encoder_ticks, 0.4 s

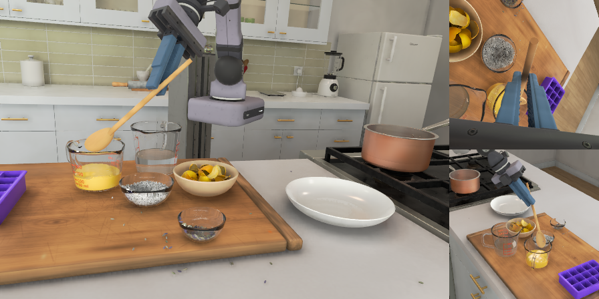R joints 74 18 93 -10 32 121, 204 -571 234, 9 -62 -78, -18 -78 60, 10. Torso joints 847. Camera 629 -1089 303, -44 85 -27, 88 48 6
2885,2250,3101,1939,2408,3429,10,847

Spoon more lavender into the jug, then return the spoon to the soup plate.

2840,2193,3165,1869,2392,3376,0,847
